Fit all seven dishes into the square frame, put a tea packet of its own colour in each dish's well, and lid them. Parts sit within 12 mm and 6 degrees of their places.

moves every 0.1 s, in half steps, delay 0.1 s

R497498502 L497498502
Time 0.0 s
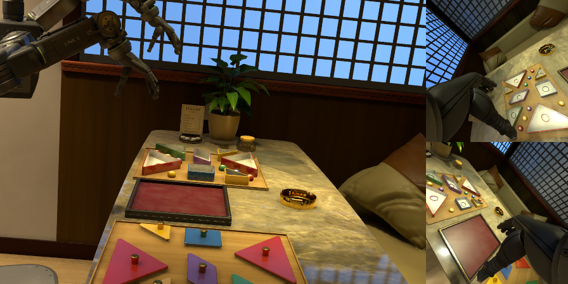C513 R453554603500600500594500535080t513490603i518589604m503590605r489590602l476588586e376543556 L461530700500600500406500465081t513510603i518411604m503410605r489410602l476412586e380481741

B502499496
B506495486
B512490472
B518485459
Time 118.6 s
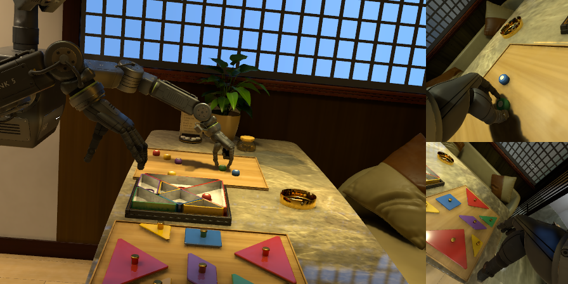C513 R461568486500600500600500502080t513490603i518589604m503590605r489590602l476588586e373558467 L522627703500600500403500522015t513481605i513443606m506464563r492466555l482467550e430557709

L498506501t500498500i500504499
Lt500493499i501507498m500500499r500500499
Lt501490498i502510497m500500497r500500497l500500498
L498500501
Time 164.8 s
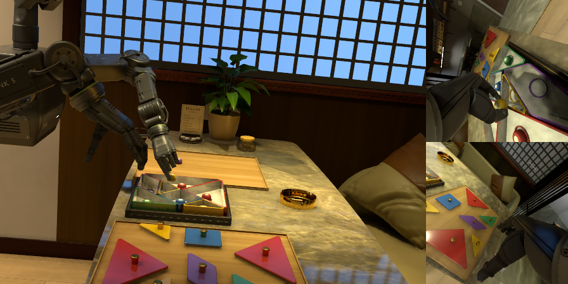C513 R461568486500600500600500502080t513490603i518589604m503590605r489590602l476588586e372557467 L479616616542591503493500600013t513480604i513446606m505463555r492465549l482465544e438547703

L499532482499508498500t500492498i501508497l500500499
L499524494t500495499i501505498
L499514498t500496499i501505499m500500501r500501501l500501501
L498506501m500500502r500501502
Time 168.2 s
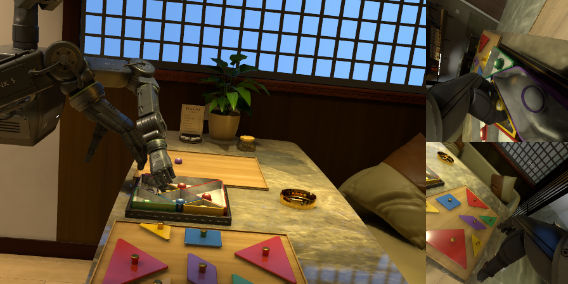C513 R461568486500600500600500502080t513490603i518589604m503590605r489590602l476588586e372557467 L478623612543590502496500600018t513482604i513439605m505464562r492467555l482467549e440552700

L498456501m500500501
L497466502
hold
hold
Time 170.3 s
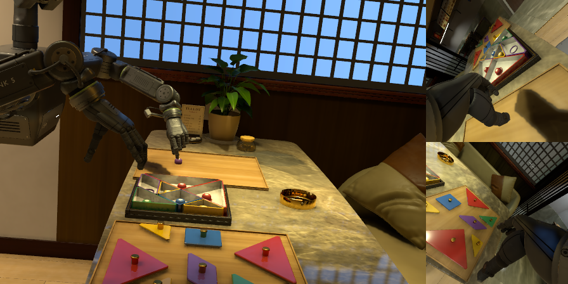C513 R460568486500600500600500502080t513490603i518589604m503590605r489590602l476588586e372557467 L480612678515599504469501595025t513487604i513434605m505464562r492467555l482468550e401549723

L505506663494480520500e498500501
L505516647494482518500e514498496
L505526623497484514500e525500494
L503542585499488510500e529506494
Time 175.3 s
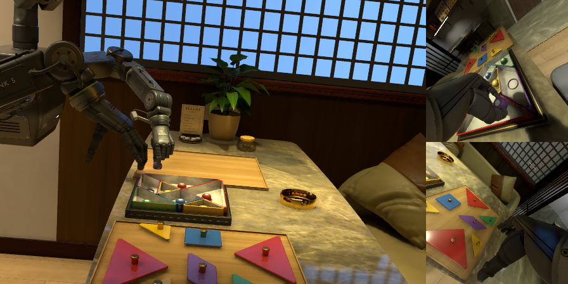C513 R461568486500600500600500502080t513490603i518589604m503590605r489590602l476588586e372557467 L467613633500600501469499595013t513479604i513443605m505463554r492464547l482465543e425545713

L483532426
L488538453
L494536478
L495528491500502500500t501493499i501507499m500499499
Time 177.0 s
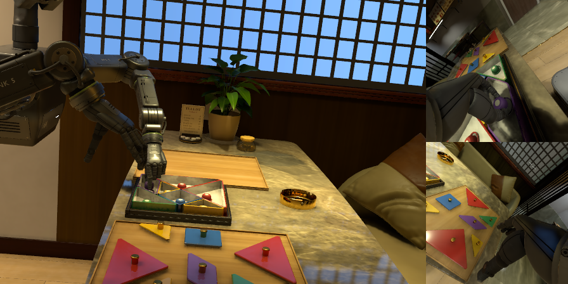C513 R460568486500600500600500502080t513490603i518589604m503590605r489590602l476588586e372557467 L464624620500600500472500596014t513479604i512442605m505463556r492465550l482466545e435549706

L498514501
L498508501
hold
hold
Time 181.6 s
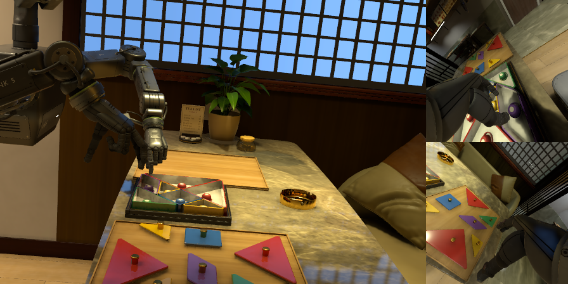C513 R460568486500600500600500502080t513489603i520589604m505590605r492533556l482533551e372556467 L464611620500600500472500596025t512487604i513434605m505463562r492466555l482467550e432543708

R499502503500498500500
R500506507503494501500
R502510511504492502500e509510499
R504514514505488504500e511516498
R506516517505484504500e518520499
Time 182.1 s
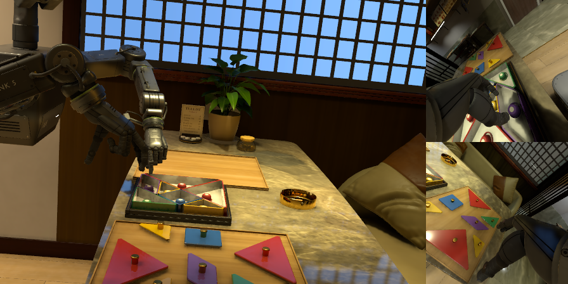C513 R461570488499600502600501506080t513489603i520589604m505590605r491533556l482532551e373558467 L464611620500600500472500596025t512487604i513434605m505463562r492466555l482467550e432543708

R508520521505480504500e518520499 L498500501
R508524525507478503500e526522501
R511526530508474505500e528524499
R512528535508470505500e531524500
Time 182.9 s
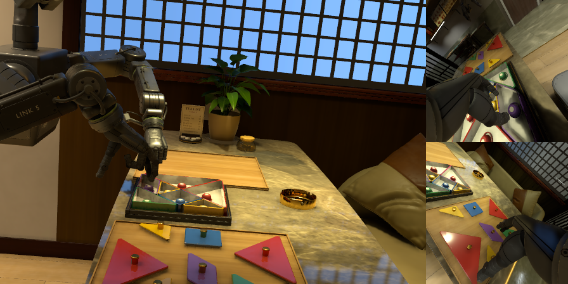C513 R465579499492599508592504539080t513489603i520589604m506590605r491533556l482532551e383565467 L464611620500600500472500596025t512487604i513434605m505463562r492466555l482467550e432543708

R518524552505454501500e549514503
R517522555504452500500e551510504
R516518553503452501500e553500503
R515516552502452499500e550494502
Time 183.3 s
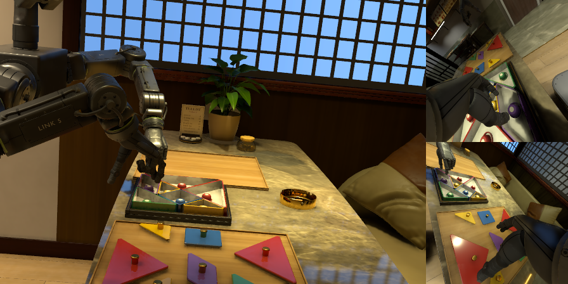C513 R469583507489599508578504563080t513489603i520589604m506590605r491533556l482532551e391566468 L464611620500600500472500596025t512487604i513434605m505463562r492466555l482467550e432543708

R513514548501452497500e549490503
R513514544501450497500e547490504
R509512539498452497500e544482504
R508510533498454497500e542476503
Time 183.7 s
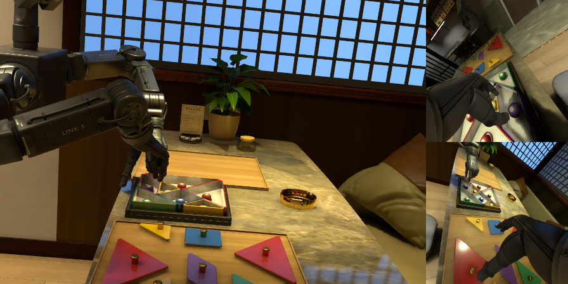C513 R471586515488599504557503582080t513489603i520589604m506590605r491533556l482532551e399564468 L464611620500600500472500596025t512487604i513434605m505463562r492466555l482467550e432543708

R506508525498456497500e537474503
R505506516498458497500e529470501
R503506510497462495500e527468502
R501506502497466495500e519466500
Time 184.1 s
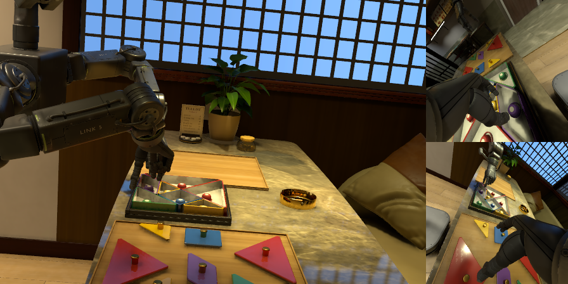C513 R472587518489599500535504594080t513489603i520589604m506590605r491533556l482532551e405559469 L464611620500600500472500596025t512487604i513434605m505463562r492466555l482467550e432543708

R500504496497468495500e516464500
R498504489498470497500e514468501
R498502485498474497500e509470499
R497502480500478496500e504470500 Le501498497
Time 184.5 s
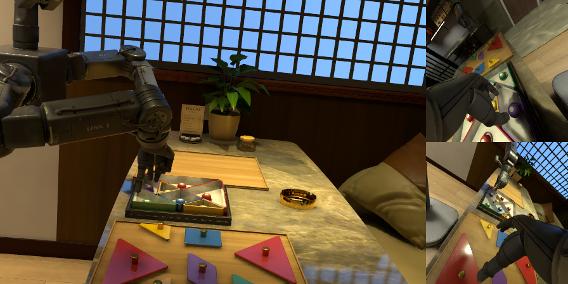C513 R473588516492600497518505598080t513489603i520589604m506590605r491533556l482532551e407554469 L464611620500600500472500596025t512487604i513434605m505463562r492466555l482467550e432543708

R495502477500480496500e502474499
R496502474501482495500e497474499 Le501498497
R494502475502484496500e497476499 Le500498500
R494502475502486496500e496480500
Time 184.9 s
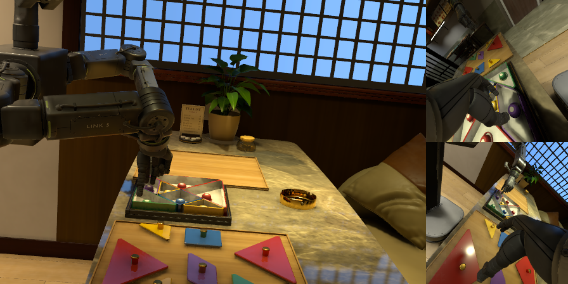C513 R473589512495600497507503600080t513489603i520589604m506590605r491533556l482532551e406549468 L464611620500600500472500596025t512487604i513434605m505463562r492466555l482467550e432542708

R493502476502488496500e495482499 Le501498497
R494500478502490496500e491484501
R494500478501492495500e493488500
R494500483502494496500e493492500
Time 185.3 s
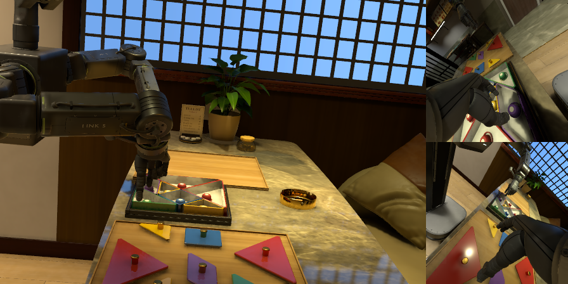C513 R472589508498600498500502600080t513489603i520589604m506590605r491533556l482532551e404546468 L464611620500600500472500596025t512487604i513434605m505463562r492466555l482467550e432542707

R495502484502496496500e493494500
R494500487e496492500
R497500490501496497500
R496500493
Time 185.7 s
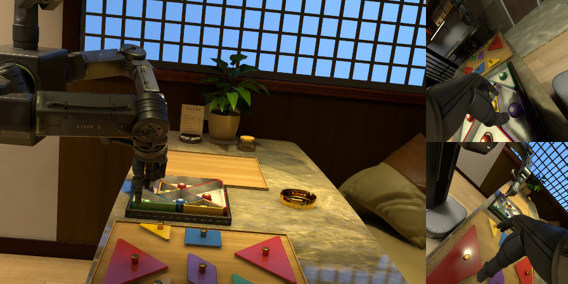C513 R472589506499600500498500600080t513489603i520589604m506590605r491533556l482532551e403545468 L464611620500600500472500596025t512487604i513434605m505463562r492466555l482467550e432542707

R498500497502498499500
hold
hold
hold
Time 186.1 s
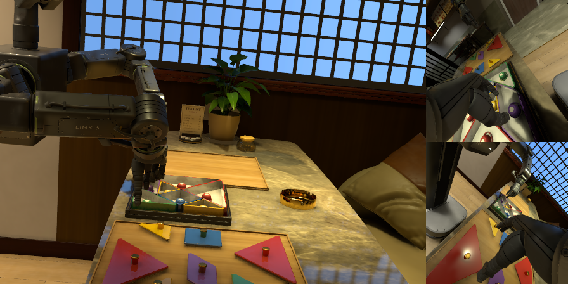C513 R472590505500600500497500600080t513489603i520589604m506590605r491533556l482532551e403545468 L464611620500600500472500596025t512487604i513434605m505463562r492466555l482467550e432542707

hold
hold
R497496502
R495496503
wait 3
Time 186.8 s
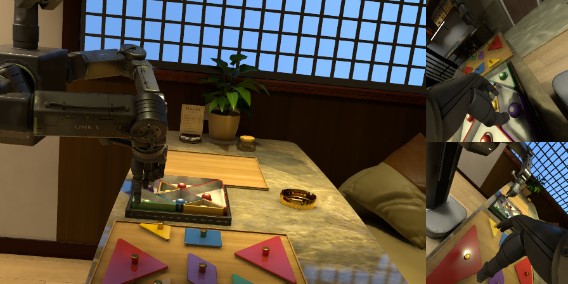C513 R471589505500600500497500600080t513489603i520589604m506590605r491533556l482532551e403546468 L464611620500600500472500596025t512487604i513434605m505463562r492466555l482467550e432542707

R498508501t500503501i500494501m500497500 L498492504499496498500
R498520501t500509501i500488501m500491500 L501482509499490498500
R498540501t500512501i500486501m500488500 L504468521497484499500
R497558502t500512500i500489500m500488500 L506456534497478499500
R498578501t500511500i500489500m500488500 L511446552497472499500
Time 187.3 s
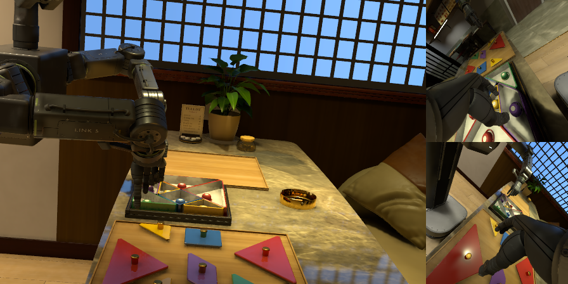C513 R471594505500600500497499600065t513500605i520575606m505579605r491533556l482532551e403546468 L464608622500600499466501594025t512487604i513434605m505463562r492466555l482467550e428541710

R498594501t500512500i500491500m500488500 L515438568497468499500
R497600499497500499500t500506500i500496500m500495500e518506506 L520434584497460499500
R497596499t500505500i500497500m500495500 L525434595497454499500
R496580500i500498500m500498500 L527436605499448498500
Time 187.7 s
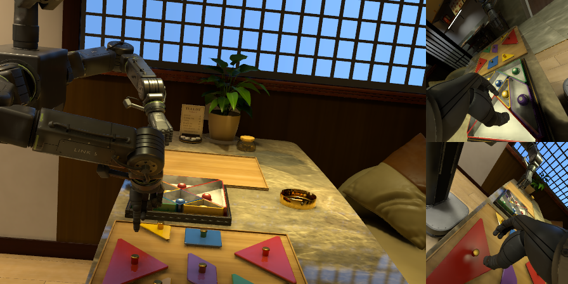C513 R471609505499600500497500600043t513511605i520566606m505568605r491533556l482532551e405548468 L467598634501600498448503585025t512487604i513434605m505463562r492466555l482467550e415540718

R497564502t501515498i500491499m500492498r500500498l501501498 L528440612498446497500
R498544501t500501500i500499500m500499500r500500499l501500500 L530442618498442497500
R498528501i500502500 L529448621498440497500
R498514501r500500501 L531454624498438497500
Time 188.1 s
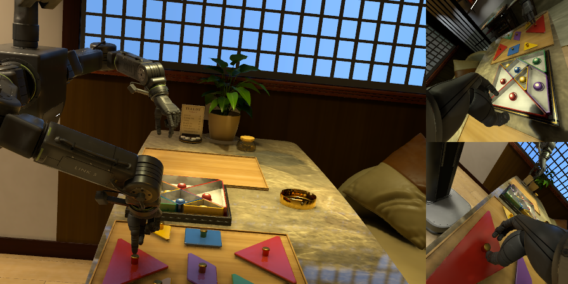C513 R471620505500600500497500600032t513518604i520562605m505563605r492533555l482533550e408549469 L472588652504600497424505564025t512487604i513434605m505463562r492466555l482467550e400544723

Rt500498500 L531460624498438497500
L533466623500438496500
L532476621500440496500
L528488612500444496500
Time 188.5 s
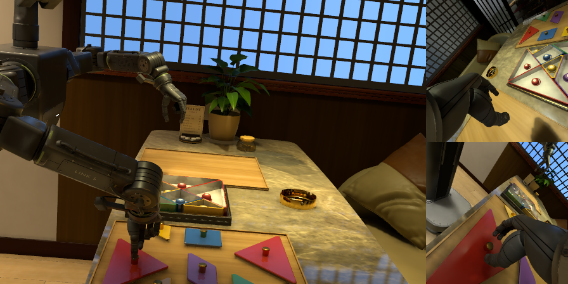C513 R471621505500600499497501600038t513514604i520564605m505565605r492533556l483532550e408549469 L478581673507600497406508534025t512487604i513434605m505463562r492466555l482467550e391547725

L525500599500450496500
L520510579502460496500
L515516559502468496500
L508516537502478499500
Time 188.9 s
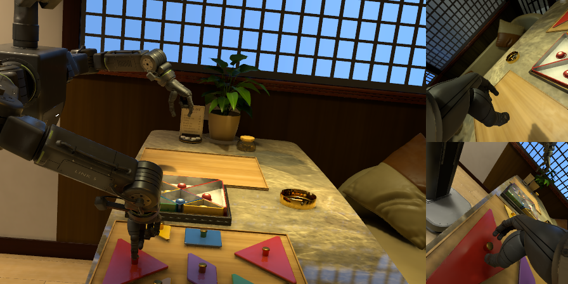C513 R471621505500600499497501600038t513514604i520564605m505565605r492533556l483532550e408549469 L482581689509600498401510507025t512487604i513434605m505463562r492466555l482467550e388549725

L504514518502484499500
hold
hold
hold
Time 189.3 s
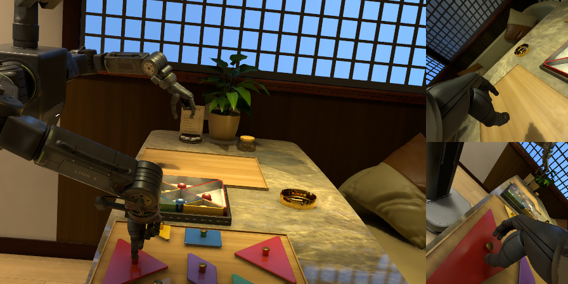C513 R471621505500600499497501600038t513514604i520564605m505565605r492533556l483532550e408549469 L483583692510599500401510498025t512487604i513434605m505463562r492466555l482467550e388549725

hold
R497508499502500499500t500505500i500495500m500495500
R495516499
R495524499t500505500i500495500m500495500
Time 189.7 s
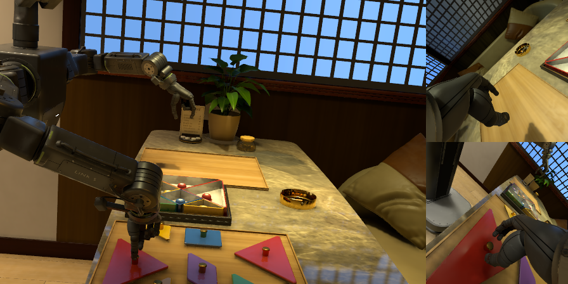C513 R471622505500600500497500600031t513518604i520561605m505561605r492533556l483532550e408550469 L483584692510599500401510498025t512487604i513434605m505463562r492466555l482467550e388549725

R496526500t500504500i500495500m500495500e502514503
R497522499t500504500i500495500m500495500
R498516501t500504500i500494500m500495500
Rt500504500i500494500m500495500
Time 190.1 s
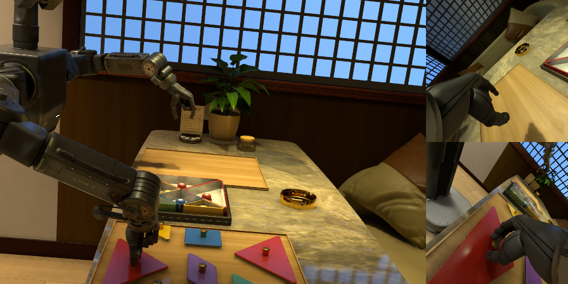C513 R471626505500600500497500600020t513522605i520555606m505555605r492533556l483532550e409551469 L483584692510599500401510498025t512487604i513434605m505463562r492466555l482467550e388550725

Rt500504500i500494500m500495500
Rt500505500i500494500m500495500
Rt500505500m500495500
Rt500505500i500498500m500499500
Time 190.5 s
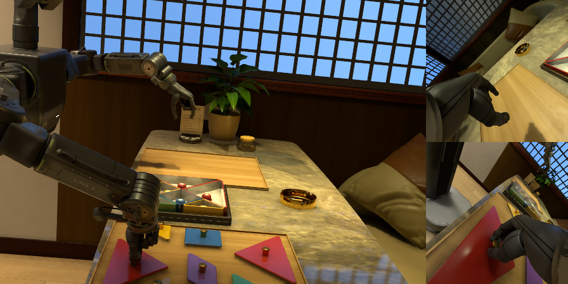C513 R471627506500600500497500600010t513526605i520549606m505550606r492533556l483532550e409552469 L483584692510599500401510498025t512487604i513434605m505463562r492466555l482467550e388550725

Rt500503499i500497499m500498499
Rt500508497i499494498m500496498r500501499l500501499
Rt501512496i498492497m499493497r500500497l500500498
R499494498t501513496i498492497m499492497
R499486498t501513496i498492497r500500497l501500498
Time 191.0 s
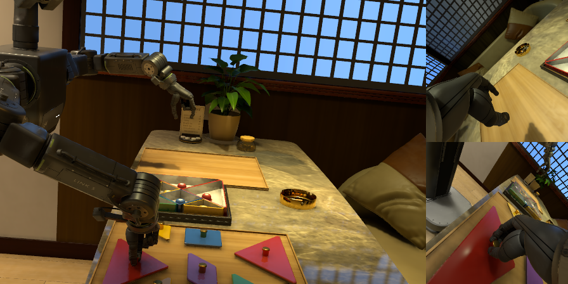C513 R471627505500600500497500600008t513528604i520548606m505549605r492533553l482533549e409552469 L483584692510599500401510498025t512487604i513434605m505463562r492466555l482467550e388550725

R499468498m500493497l501500498
R497448499r500500498l501500498
R497424499r500500498l500500498
R499406505500502500500
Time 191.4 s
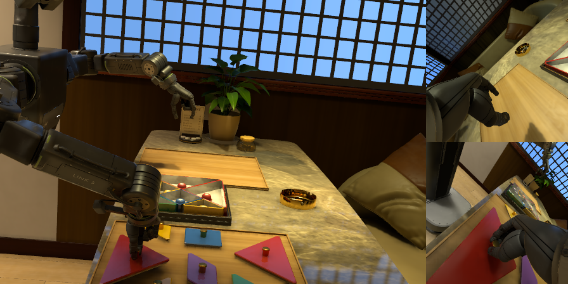C513 R471619505500600500497500600008t513528604i519547606m505549605r492533551l483533546e406551468 L483584692510599500401510498025t512487604i513434605m505463562r492466555l482467550e388550725

R503398528501510502500t501512496i499493498m500494497r500500498l500500498
R507402557501520502500t501514495r500500498
R514428592501534502500r500501498l500501498
R518456618501542502500i499492497
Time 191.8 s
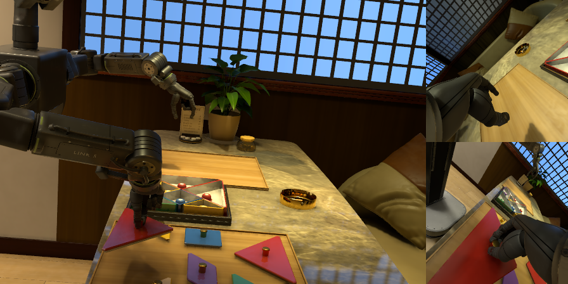C513 R472604513500600500507500600007t513528604i520548606m506549605r492534549l482533544e404549468 L483583692510599500401510498025t512487604i513434605m505463562r492466555l482467550e388550725

R519480636502548503500t501513496m499493497e539480514
R522490644502552503500
R521496646502552503500i498493497r500501499l500501499
R521498646504552502500
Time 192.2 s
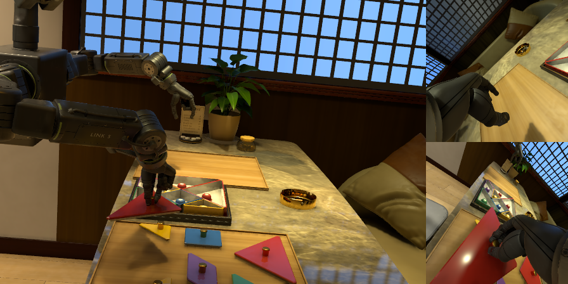C513 R476602536497600500535501594007t513528604i520547606m505549605r492534548l482534543e412545470 L483584692510599500401510498025t512487604i513434605m505463562r492466555l482467550e388550725

R518498646505552501500
R518498646505552501500
R518496646505552501500r499501500
R521498646505552501500e616466591
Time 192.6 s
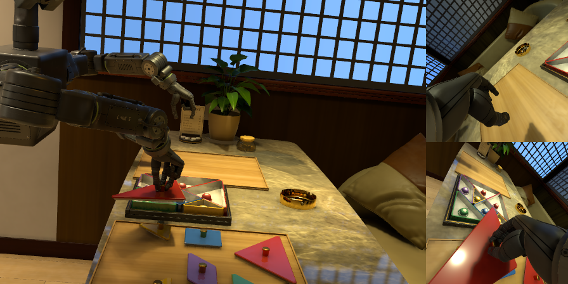C513 R479602560496600502562501579007t513528604i520547605m505549605r492535547l482535543e428539479 L483584692510599500401510498025t512487604i513434605m505463562r492466555l482467550e388550725

R521498646504552500500
R521498646504552500500
R521498646504552500500
R521498646504552500500e596508643
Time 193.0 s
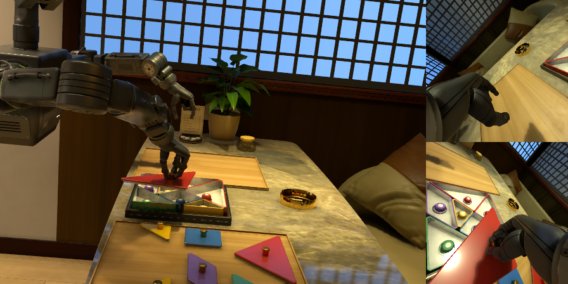C513 R483602584496600505582501557007t513528604i520547605m505549605r491536547l482535543e447537498 L483584692510599500401510498025t512487604i513434605m505463562r492466555l482467550e388550725

R521498646504554500500e584508653
R520498645504554500500e568496665
R520502645504552500500e551498673
R520506640504550500500e535506673
